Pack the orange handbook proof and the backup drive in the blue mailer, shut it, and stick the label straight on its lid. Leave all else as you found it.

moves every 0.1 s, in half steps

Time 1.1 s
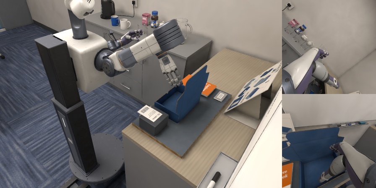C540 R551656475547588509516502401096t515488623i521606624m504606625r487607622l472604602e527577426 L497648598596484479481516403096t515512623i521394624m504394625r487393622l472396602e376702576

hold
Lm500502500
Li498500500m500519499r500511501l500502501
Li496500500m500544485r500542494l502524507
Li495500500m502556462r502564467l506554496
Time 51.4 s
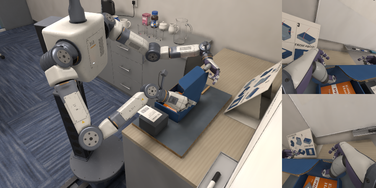C540 R560664436562553558569499428042t515508624i515586625m506543574r490540566l479539559e450667379 L595664478453553429417501556043t515493625i515414625m507457575r490460566l478461560e520651538

R499504504500548500500 L498506501500452500500
R492502502499554498500 L498500507498446501500
R485500501499556498500e517532583 L495500512498446501500
R484500501500556500500e522524581 L494500515498446501500t501499500
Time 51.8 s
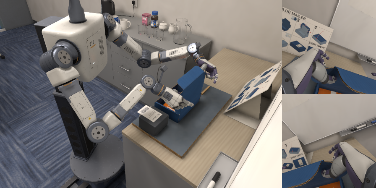C540 R559664436579553532538499408044t514505624i515586625m506543574r490540567l479539559e452675395 L596664480482553417402500522045t514495624i515414625m507457575r490459566l478461560e507666543

R482500504500556500500e525516582 L492500515500446500500t501498500r500501501
R483500506500554500500t501503501r500500499e527510582 L492500513500448500500t502496500
R487500504500544500500t501504501e524504566 L493498511497458499500
R488500502500532500500e517500545 L497500509497468499500
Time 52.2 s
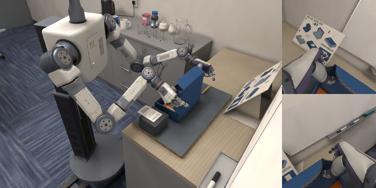C540 R556664436585553506507499400044t514505624i515586625m506543574r490541566l479539559e457677409 L595664483509552415401501490044t513494624i515414625m507457575r490460567l478461560e496675543

R482498495500518500500t502504500 L502498518500482500500t503496500r500501499
R468494492t502505500 L504494530t503495500
R449490485500504500500 L506490551t503495500
R437488483498502501500t501500500i500494500 L506488563502500499500t501499500i500505500
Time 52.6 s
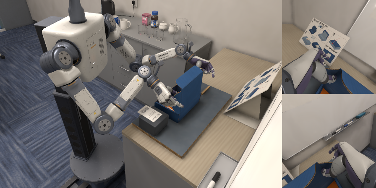C540 R548663433585553501502499400040t516509624i515586625m506544575r490540566l479539559e454679410 L597662490514552416401501484041t516491624i515414625m507457575r490460566l478461560e494676545

R438488476490498503500t500497500 L512488568506502492500t500501500
R442490471479494507500e473502450 L517490564511506482500t499503500i500505500r500499500
R452492467464490512500i499495500e479494442 L526492555519510467500i500505500
R465492465451488516500t500506500i500495500m500500499e472498459 L530492541523512455500i500505500
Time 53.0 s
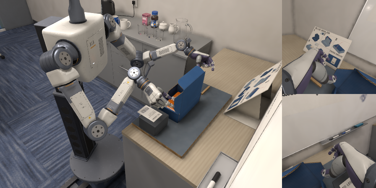C540 R537661428583556497506485401040t516506624i515580625m506544574r490540566l479539559e448680401 L600661502517556419402515489040t515493624i515420625m507457575r490460566l478461560e494673554

R493494473445486518500t500519499i501484498m500500497r500500498l500500498e477504487 L525494513526514450500t500493500i500505500m500500499l501500499e502494512
R520496483445486518500t499510500i500499500m501500500r500499500l500500501e498496488 L518496486528514449500t501479498i502516497m500500497r500500498l501500498
R536496488445486518500t500510499i501490499m500500499r500500499l500500499e521482474 L519498467528516449500t500494500i500501500m499500500r500501500l501500500
R540496487445486518500t499498500i499507501m500500502r500500501l500500501e529472461 L520498464528516449500t500496500m500500501
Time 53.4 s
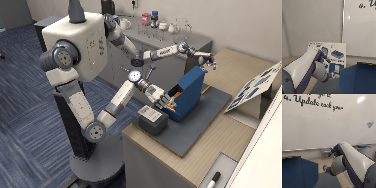C540 R539660423576562481520450415023t515519624i516572625m507543573r490540565l479539559e447678397 L605660501531562428413549505021t516480623i516432624m506457573r490460565l479461559e495672555

R538498488447484517500t500498500e527470460 L517498463528514449500t499503501r500500501l500500501
R535498491449486517500e524472463 L514498466524514452500
R522498495468490511500 L510498478515508468500
R508500498489496504500 L504498494506502487500
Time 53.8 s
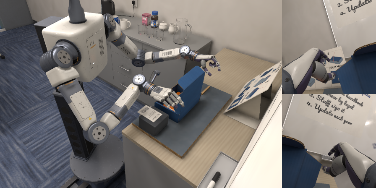C540 R546659420571562467534428439027t515518624i515576625m506544574r490540566l479539559e452673390 L609659495545561435434572522027t515483624i515424625m507457574r490460566l479461560e497671554

L500500500
hold
hold
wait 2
L499502498
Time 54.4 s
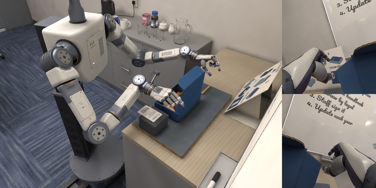C540 R545660420571562467534428439027t515518624i515576625m506544574r490540566l479539559e452673390 L609659495545562435434572522027t515483624i515424625m507457574r490460566l479461560e497671554

hold
hold
hold
R506502517 L485502492500502500500
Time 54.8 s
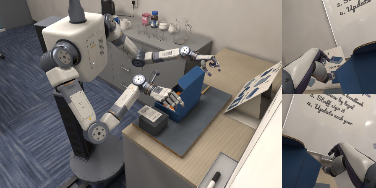C540 R546660420571562467534429439027t515518624i515576625m506544574r490540566l479539559e452673390 L609660495545562435434572522027t515483624i515424625m507457574r490460566l479461560e497671554

R508504531 L471504488502502499500
R502504539 L464504493502502499500
R493502538 L462502500
R493502538 L460500500
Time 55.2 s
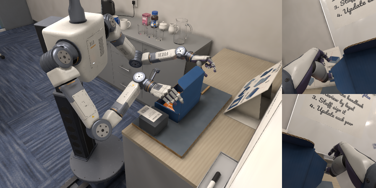C540 R545660428571562467534429439027t513518624i515576625m506544574r490540566l479539559e454674396 L601660494544562435434572524027t512482624i515424625m507457574r490460566l479461560e493674556

R497502541e516502529 L458502495
R504500543t504499500e521498531 L460502488t504501500
R510500543500498500500t505498501 L463502483498502501500t505501500
R512500536503490503500 L467502483501510504500
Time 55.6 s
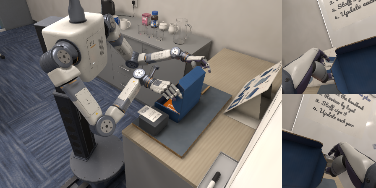C540 R546660436571562467534428439027t513518624i515576625m506544574r490540566l479539559e457674401 L594660492544562435435572524027t513482624i515424625m507457574r490460566l479461560e487676558

R511502528507478508500t505498501 L474502483507522508500t505501500
R509504520510464511500 L481504487510536511500
R505504515511458513500t504499500 L487504492511544513500t504502501
R501502508509470510500 L491502497508532510500
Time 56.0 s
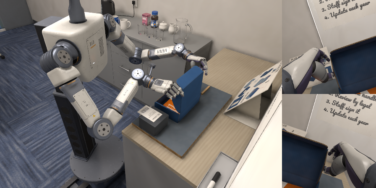C540 R548661441571570489555436446028t514517625i515576625m506544574r490540566l479539559e455674397 L589661489521569431438564546027t514483624i515424625m507457574r490460566l479461560e492671563

hold
hold
Rt505499500 Lt505501500
R499500503500500500500t505500500
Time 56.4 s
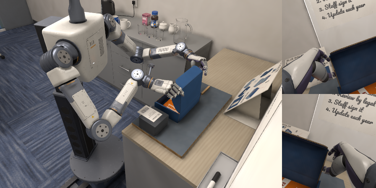C540 R548661441571570492557437447029t514516624i515576625m506544574r490540566l479539559e454674395 L588661489519570431439563548028t515483625i515424625m507457574r490460566l479461560e494669563

Re504496494
R496504508503490501500 L492506502502510506500
R492510513506478504500 L485514507505522509500
R487518517509472508500 L480520511508528510500
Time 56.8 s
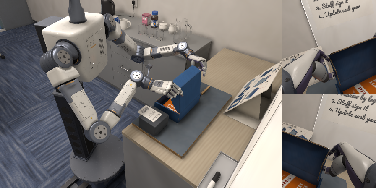C540 R546663444569572501563440451028t515517624i515576625m506544574r490540566l479539559e453673391 L586663490509572432442560555027t515483624i515424625m507457574r490460566l479461560e496668564

R485520520509470510500 L478522511508530512500t504501500
R484526522508472510500 L477526512510532511500
R482530523507474508500 L477530512509532510500
R480536521507476508500 L477534514509532510500t502500500
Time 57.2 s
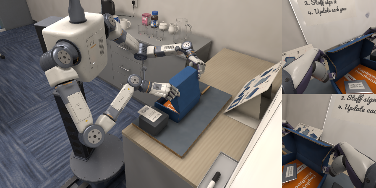C540 R543669449563576518576447462028t517517624i515577625m506544574r490540566l479539559e448672385 L581669493489577437452552571028t517483624i515423626m507457574r490460566l479461560e501664564

R482538521506478506500e478492471 L477538514508530510500
R483540518506480506500e481494475 L478540511508528510500t501500500
R483544518506482506500t501500500i500498500e481496481 L478544509508528510500
R486542515504486505500i500499500 L482544508509530510500t501500500i500503500
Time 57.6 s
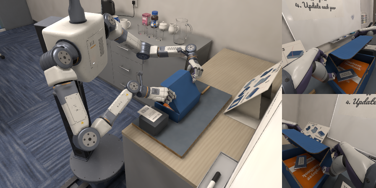C540 R539676452557577528582451470029t517516624i515578625m506544574r490540566l479539559e444671380 L576676495473578444463546581030t516484624i515421626m507457574r490460566l479461560e505661562

R488540514503488503500t499505500i501495500m500500499r500500499 L485542505509530510500t500497500
R492528509t499510499i501491499m500500497r500500497l500500498 L490530501506520506500t500492499i501509499m500500498r500500498l500500498
Rt500512499i501490499l501500497 L494516500t500491499m500500497r500500497
Rt501506499i500495499m500500497r500500497 L498506501503502501500l500500497
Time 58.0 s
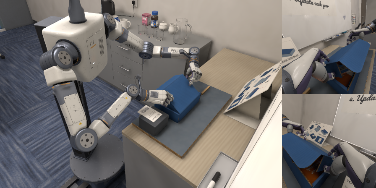C540 R537682454554578532584453474021t514522624i515573625m506544572r490540563l479539557e441671379 L574682497462579451473541587026t514481624i515424625m507457572r490460564l479461558e510658558

Rt502506499i501494499m500500497r500500497l501501498 Lm500500497r500500497
Rt502504500i500496500m500500497l500500498 Lt502495500m500500497l501499498
R497496497t502502500i500498500m500500497r500501498l500501498 L499500498504504494500t501498500i500503500m500500499l500500499
R485490492t502501500i500499500 L500494500513516481500t500499500i500501500m500500501r500500501l500500501
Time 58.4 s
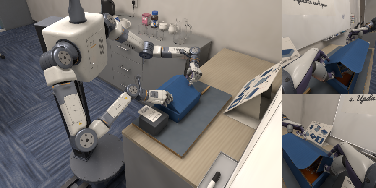C540 R537681454554578532584452474020t514523624i515571625m506544568r490540561l479540555e441671379 L574682497463581454477540589025t514480624i515424625m507457570r490460562l479460556e510658558

R470480491499500498500t502502500i500499500m500500501r500501500l500500501 L501488502521526468500t500502500i500498500m500500502
R451470503496504495500t501496500i500503500r500500501 L501484504523530461500t500503500i500497500
R440464517493508492500t500494500i500505500m500500506r500499505l500499504e481516513 L501484504523532461500
R433462528492508490500l500499504e484520522 L501484504523532461500
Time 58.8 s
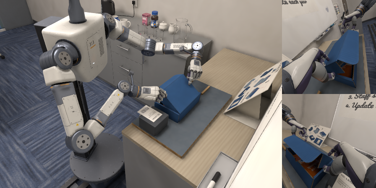C540 R527675455558576528581448473025t515519624i515574625m506543572r490540563l478539557e437673379 L574679498479594475507527596030t514483624i514420625m507456571r490460563l478461557e514653558

R454472521494506494500m500500504r500500504l501499503 L501490504519522473500i501501500
R482490508 L501498502509510489500
Li501503500
R502502499
